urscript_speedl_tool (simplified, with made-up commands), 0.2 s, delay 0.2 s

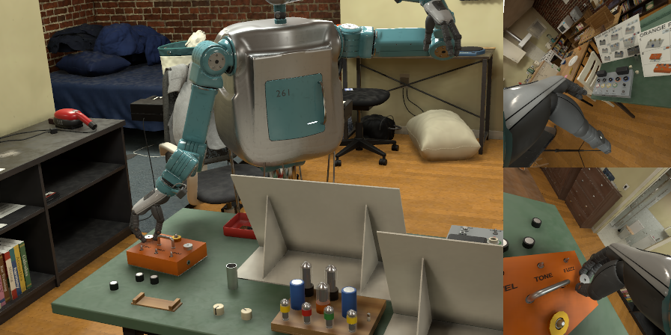R -326 745 1734, 0 100 0, -100 0 -5, 17, tips 16 31 124, 24 61 125, 7 64 126. L 515 315 1960, 0 100 0, -41 0 91, 96, tips 15 12 123, 21 -106 124, 4 -106 125. Base. Camera 807, -2 31 95, 100 6 0

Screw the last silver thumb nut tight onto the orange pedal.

right: speedl(in_tool([-0.004, 0.001, -0.032, 0.00, 0.00, -0.63]), a=5)
right: rq_move(194)
right: set_thumb([-0.001, -0.006, 0.001])
right: set_index([0.001, 0.011, 0.000])
right: set_middle([0.000, 0.012, -0.001])
left: speedl(in_tool([0.000, 0.000, 0.000, 0.00, 0.00, 0.00]), a=5)
left: rq_move(0)
left: set_thumb([0.000, 0.000, 0.000])
left: set_index([0.000, 0.000, 0.000])
left: set_middle([0.000, 0.000, 0.000])
set_base([0.000, 0.000, 0.00])
